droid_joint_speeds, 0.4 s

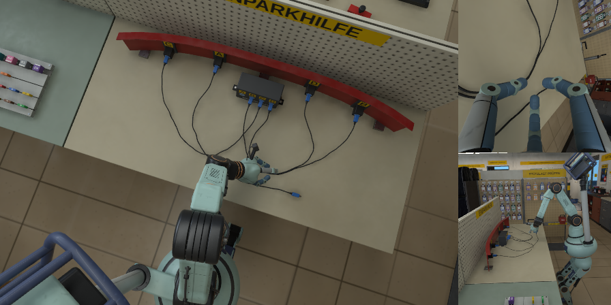R joints -8 18 131 99 -51 32, 398 -129 73, 24 -72 -64, -73 -57 37, 30, tips 0 -23 146, 20 12 146, -20 12 147. Torso joints 259. Base. Camera 275 -9 1193, 13 4 -99, 30 -95 0

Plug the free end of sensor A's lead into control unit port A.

[0.50, 0.01, -0.04, 0.33, 0.22, -0.15, 0.79, 0.000, 0.000, 0.000, 0.000, 0.000, 0.000, 0.000, 0.000, 0.000, 0.000, 0.000, 0.000, 0.000]
